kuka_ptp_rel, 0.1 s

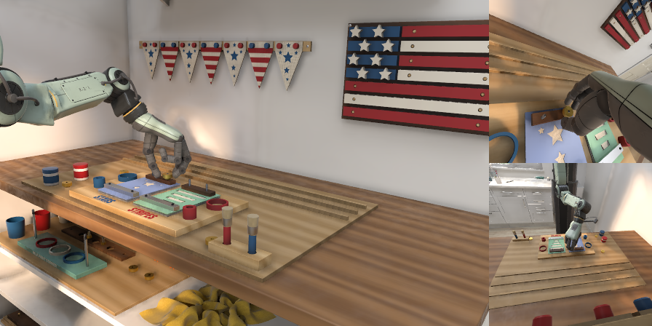R joints -42 7 89 -33 -76 60, 527 276 68, 2 -1 -100, 97 -26 2, 29, tips 19 32 148, 31 80 150, 8 80 149, -13 48 79. Torso joints 780. Base. Camera 192 -825 380, 45 86 -24, 89 -45 2

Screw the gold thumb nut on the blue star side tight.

PTP_REL {A1 1.72, A2 -1.16, A3 1.32, A4 3.62, A5 3.42, A6 -7.53}
